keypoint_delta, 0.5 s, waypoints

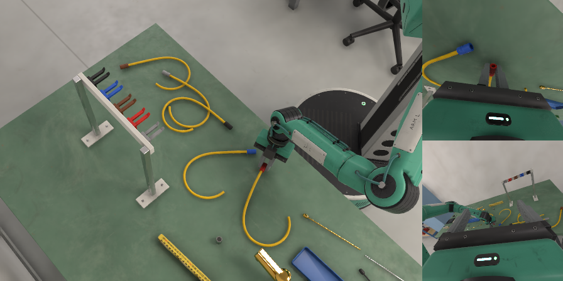R 282 904 1026, -49 10 -87, -82 28 49, 110. L 243 1359 567, -17 94 -29, 87 0 -50, 15. Camera 2167, 5 90 43, 100 -5 0

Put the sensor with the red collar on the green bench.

R500500500500499500500499500 L500513500488500507512500493
